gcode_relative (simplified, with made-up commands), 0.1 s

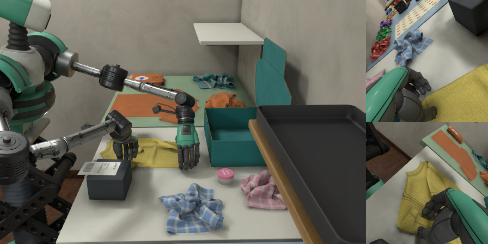R 393 -111 822, -1 0 -100, -2 100 0, 24, tips 15 27 125, 21 66 125, 4 66 125, -13 67 121, -28 69 109. L 602 -111 815, -1 0 -100, -4 100 0, 32, tips 15 -23 124, 21 -70 125, 4 -70 125, -13 -71 121, -28 -73 109. Base. Camera 582 -1148 1418, 2 92 -40, 100 -2 0

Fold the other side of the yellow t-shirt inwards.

T2 G91 G1 X0.0 Y-0.5 Z-0.1 A0.0 B0.0 C0.0 S31.6
